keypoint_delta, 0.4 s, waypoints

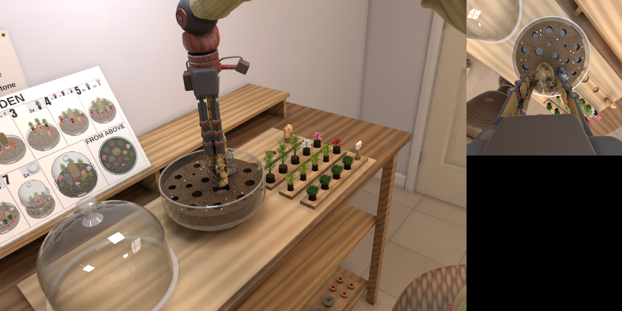R -83 412 780, 0 100 0, -1 0 100, 54. Camera 644, -5 51 86, 100 9 0

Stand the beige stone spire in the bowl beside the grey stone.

R501524500500500511500500488
